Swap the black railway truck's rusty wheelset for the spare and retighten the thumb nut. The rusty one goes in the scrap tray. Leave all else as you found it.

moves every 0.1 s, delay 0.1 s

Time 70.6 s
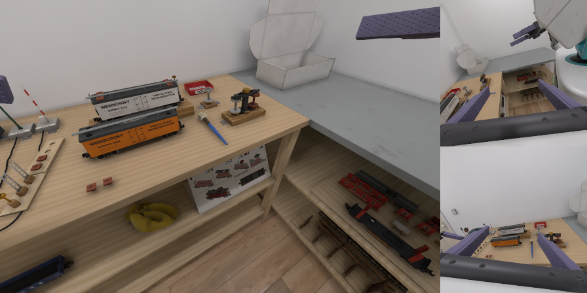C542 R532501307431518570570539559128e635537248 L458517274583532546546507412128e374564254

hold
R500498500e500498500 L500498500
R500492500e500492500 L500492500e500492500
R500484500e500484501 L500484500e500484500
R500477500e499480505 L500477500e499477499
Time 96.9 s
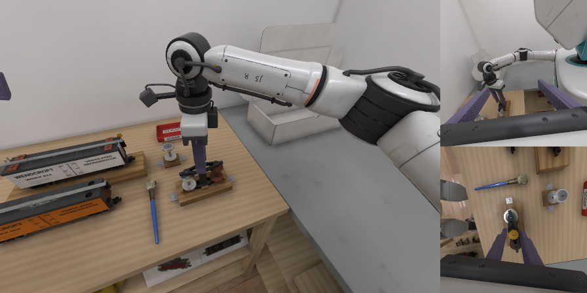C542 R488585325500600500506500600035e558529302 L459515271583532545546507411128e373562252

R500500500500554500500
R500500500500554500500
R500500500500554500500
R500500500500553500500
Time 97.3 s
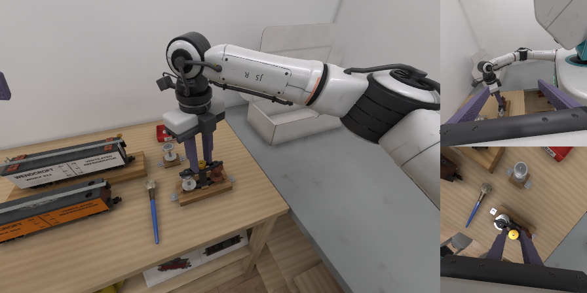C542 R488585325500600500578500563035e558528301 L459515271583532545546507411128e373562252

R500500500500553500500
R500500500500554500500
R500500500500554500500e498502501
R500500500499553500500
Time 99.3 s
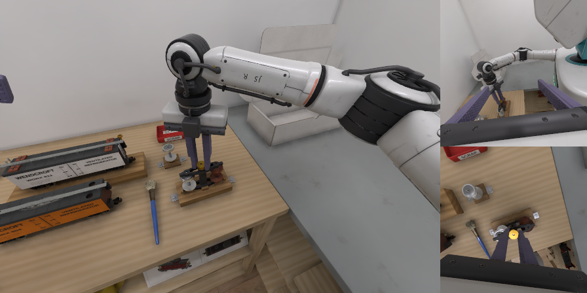C542 R488585325500600500600500494023e558529301 L459516271583532545546507411128e374563252

R500500500500446500500
R500500501500447500500
R500500500500447501500
R500500500500446501500
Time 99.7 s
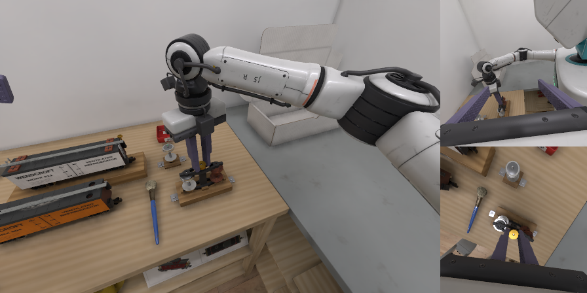C542 R488585325500600499573500569023e558529302 L459516271583532545546507411128e374563252

R500500500500446501500
R500500500500447501500
R500500500500447501500
R500500500500446500500
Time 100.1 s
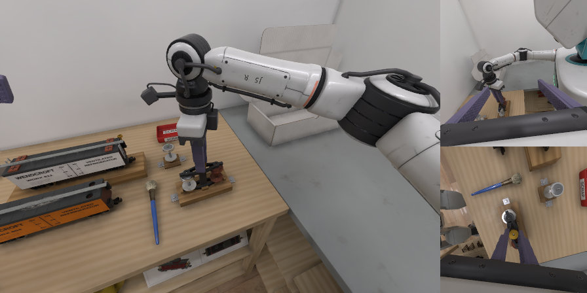C542 R488585325500600500499500600023e558530302 L459516271583532545546507411128e374563252

R500500500500446500500
R500500500500446500500
R500500500500447500500
R500500500500447500500
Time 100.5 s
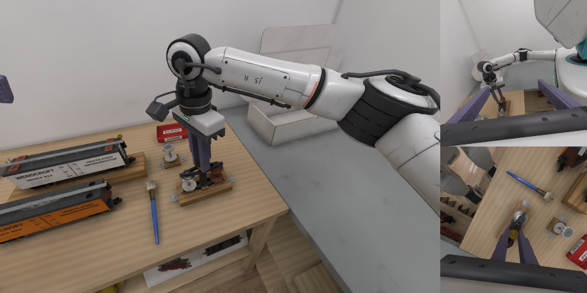C542 R488585325500600500426500567023e558530302 L459516271583532545546507411128e374563252

R500500500500446500500
R500500500500446500500
R500500500500447501500
R500500500500447501500
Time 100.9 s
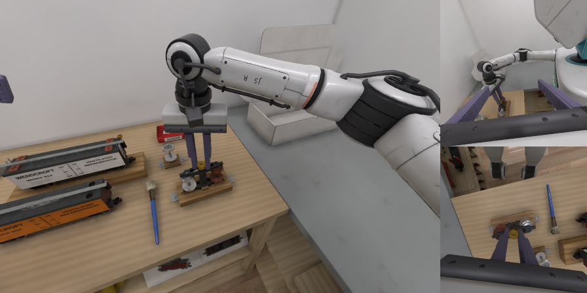C542 R488585325500600500400500492023e558531302 L459516271583532545546507411128e374563252

R500500500500446500500
R500500500500446500500
R500500500500450500512
R500500500500470501500
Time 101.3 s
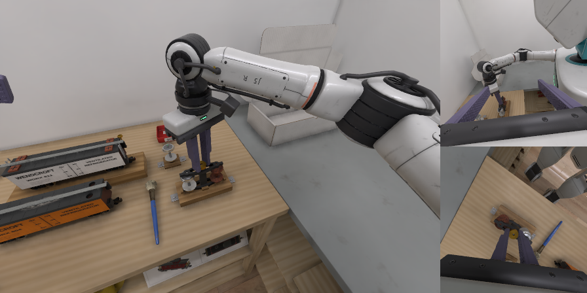C542 R488585325500600500437500422023e558531302 L459516271583532545546507411128e374563252

hold
hold
hold
hold
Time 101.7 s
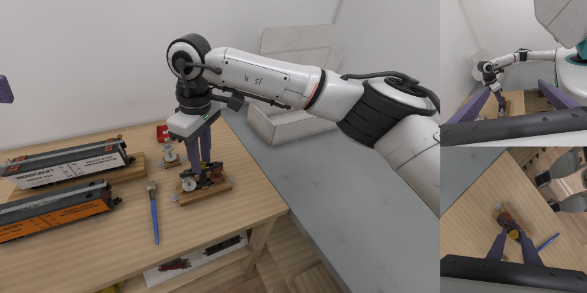C542 R488585325500600500451500413035e558531302 L459516271583532545546507411128e374563252

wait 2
R500500500500523499500
R500500500500545499500
R500500500500553500500
R500500500500554500500
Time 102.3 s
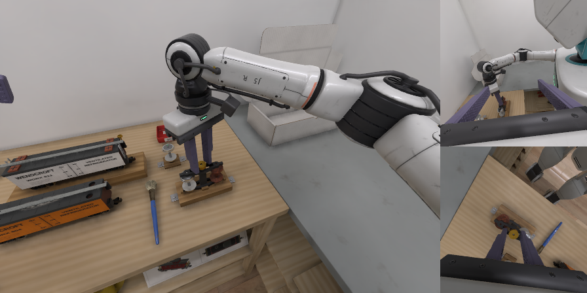C542 R488585325500600500425500434035e558531302 L459516271583532545546507411128e374563252

R500500500500553500500
R500500500500553500500
R500500500500554500500
R500500500500554500500
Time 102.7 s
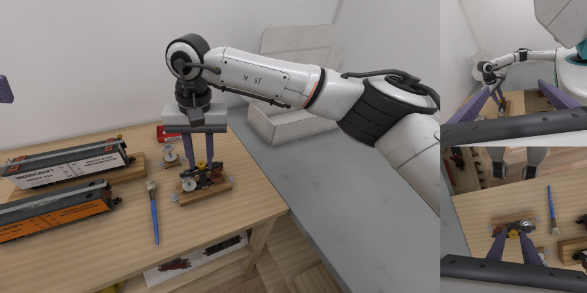C542 R488585325500600500400500510035e558530302 L459516271583532545546507411128e374563252

R500500500500553500500
R500500500500553500500
R500500501500554500500
R500500501500554500500
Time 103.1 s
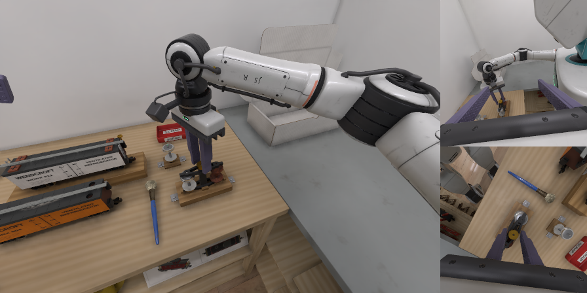C542 R488585325500600500439500579035e558530302 L459516271583532545546507411128e374563252

R500500500500553500500e501503500
R500500499500553500500
R500500500500554500500
R500500500500554500500
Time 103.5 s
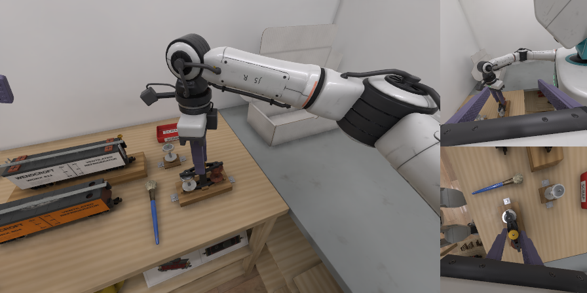C542 R488585325500600500516500599035e558530302 L459516271583532545546507411128e374563252

R500500500500553500500
R500500500500553500500
R500500500500554500500
R500500500500554500500
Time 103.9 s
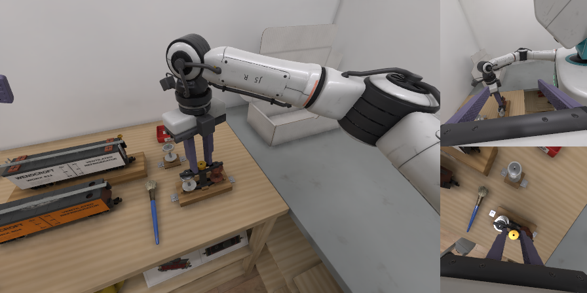C542 R488585325500600500583500555035e558530302 L459516271583532545546507411128e374563252

R500500500500553500500
R500500500500553500500
R500500500500553500500
R500500500499554500500
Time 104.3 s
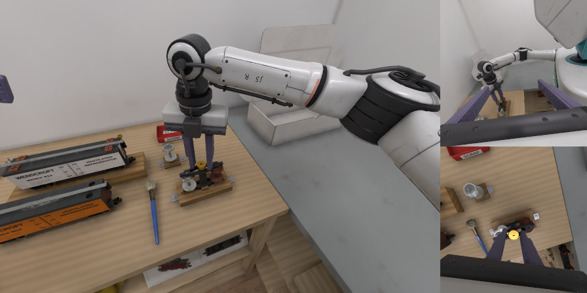C542 R488585325500600500597500477035e558529301 L459516271583532545546507411128e374563252

R500500500499554500500
R500500500500553499500
R500500500500553499500
R500500500500550500465
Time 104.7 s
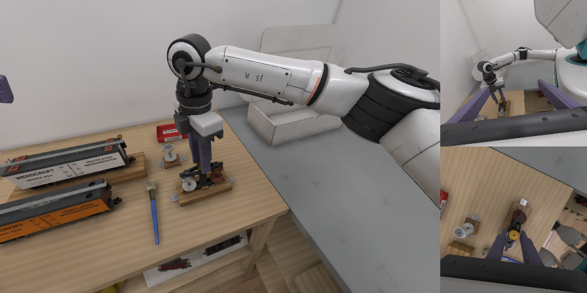C542 R488585325500600500549500413035e558528301 L459516271583532545546507411128e374563252

R500500500500530500500
R500500500500505500500
R500500500500477500500
R500500500500456500500
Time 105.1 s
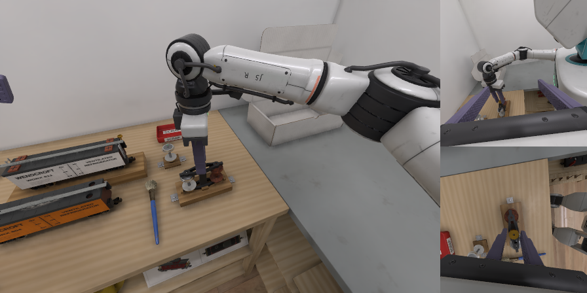C542 R487585325500600500507500400027e558527301 L459516271583532545546507411128e374563252

R500500500500448500500
R500500500500447500500
R500500500500447500500
R500500500500446500500
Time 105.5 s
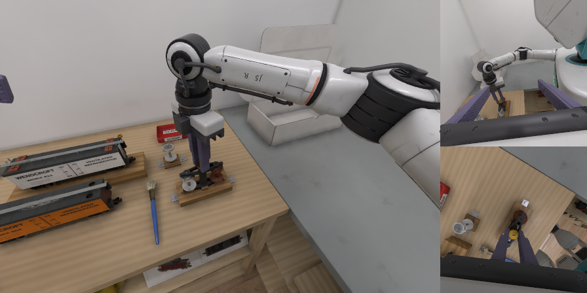C542 R488585325500600500572500430023e558528301 L459516271583532545546507411128e374563252

R500500500500446500500
R500500500500447500500
R500500500500447501500
R500500500500446501500
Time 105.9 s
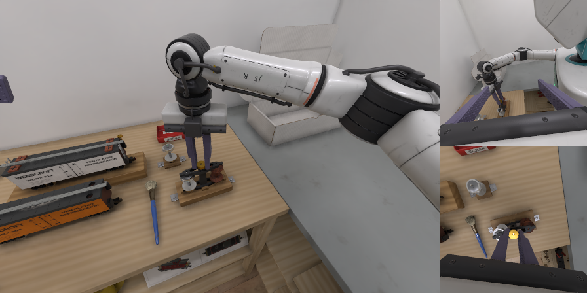C542 R488585325500600500600500505023e558529301 L459516271583532545546507411128e374563252

R500500500500446500500
R500500500500447500500
R500500500500447500500
R500500500500446500500
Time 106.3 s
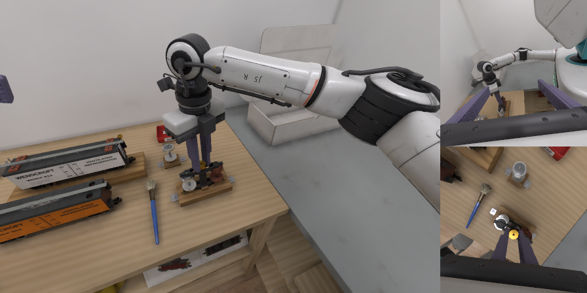C542 R488585325500600500565500576023e558529302 L459516271583532545546507411128e374563252

R500500500500446501500
R500500500500447501500
R500500500500447500500
R500500500500446500500
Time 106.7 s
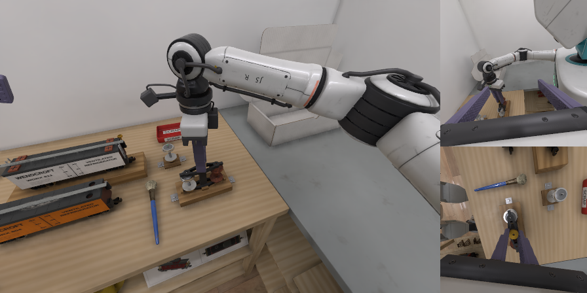C542 R488585325500600500489500599023e558530302 L459516271583532545546507411128e374563252

R500500500500446500500
R500500500500446500500
R500500500500447500500
R500500500500447500500
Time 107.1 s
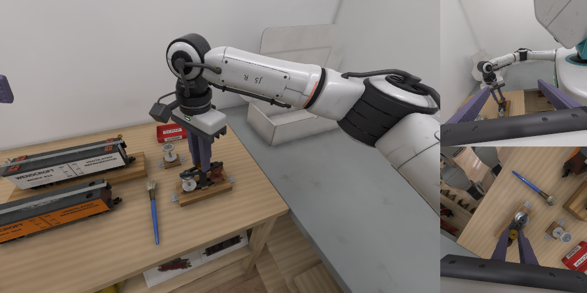C542 R488585325500600500419500559023e558530302 L459516271583532545546507411128e374563252

R500500500500446500500
R500500500500446500500
R500500500500447501500
R500500500500447501500
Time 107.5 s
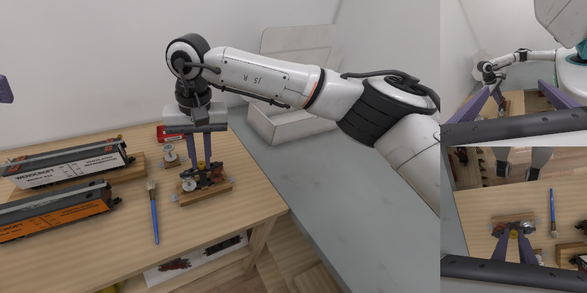C542 R488585325500600500402500481023e558531302 L459516271583532545546507411128e374563252

R500500500500446500500
R500500500500450500512
R500500500500470500500
hold
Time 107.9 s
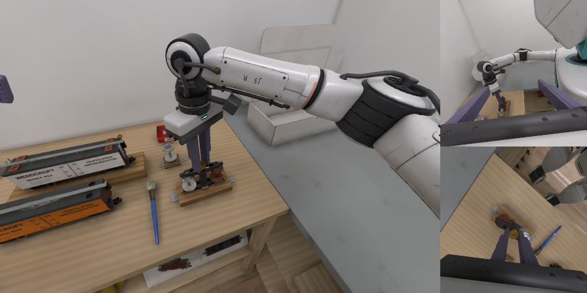C542 R488585325500600500444500417023e558531302 L459516271583532545546507411128e374563252

hold
hold
hold
hold
R500500500500523500500
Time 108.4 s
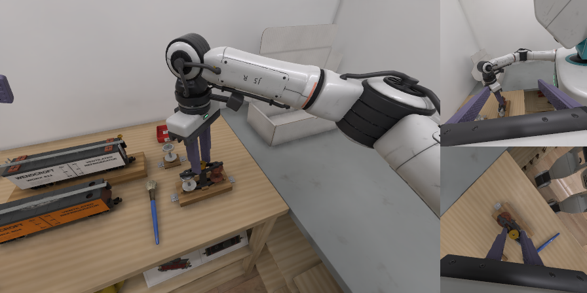C542 R488585325500600500451500413035e558531302 L459516271583532545546507411128e374563252

R500500500500545500500
R500500500500553500500
R500500500500554500500
R500500500500553500500
